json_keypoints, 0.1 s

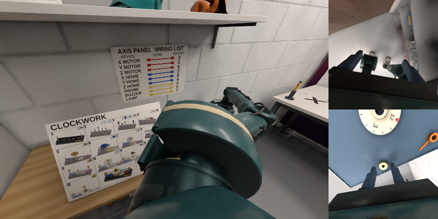R -122 -759 817, 0 0 -100, 41 -91 0, 39. L 292 112 665, 10 -6 -99, 13 -99 7, 110. Base. Head -72 34. Camera 56 -84 1313, 25 -79 -57, -95 -31 0
{"right": {"points": [-122.4, -758.9, 936.9, -134.5, -732.3, 816.8, -110.1, -785.8, 816.9]}, "left": {"points": [279.3, 119.0, 783.7, 300.3, 48.1, 669.1, 283.0, 176.6, 660.0]}, "base": [0.0, 0.0, 0.000], "head": [-1.260, 0.601]}

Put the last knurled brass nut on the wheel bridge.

{"right": {"points": [-122.1, -759.6, 919.9, -134.2, -733.3, 799.8, -109.8, -786.7, 800.0]}, "base": [-0.2, 0.1, 0.000], "head": [-1.258, 0.601]}
